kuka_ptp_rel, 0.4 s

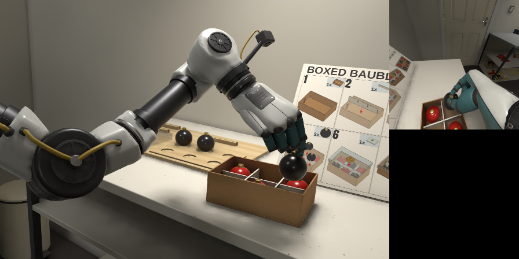R joints 42 32 79 -19 -100 108, 528 -597 133, 47 -27 -84, -50 -87 0, 1, tips 15 34 124, 16 56 125, 7 45 63, -10 43 56, -22 42 51. Torso joints 289. Base. Camera -86 -769 315, 82 51 -25, 54 -84 5

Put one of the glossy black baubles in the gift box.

PTP_REL {A1 -2.27, A2 -0.59, A3 -1.04, A4 -0.06, A5 2.19, A6 2.37}
GRIP(0.4)
